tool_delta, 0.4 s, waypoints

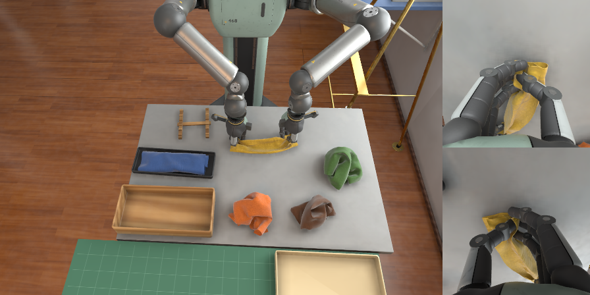R 24 1071 731, 3 99 11, 29 -12 95, 0, tips 0 -8 143, 23 -3 144, 0 9 148, -23 -1 144. L 228 1071 739, -2 99 10, 23 11 -97, 0, tips 0 9 144, 23 8 143, 0 -8 148, -23 3 146. Base. Camera 1870, -3 84 54, 100 4 0

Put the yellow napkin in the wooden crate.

R508502490503499489499t500511494i500498498m500487495r500497499 L507506491496499511500t500485493i500501500m500513495r500506497
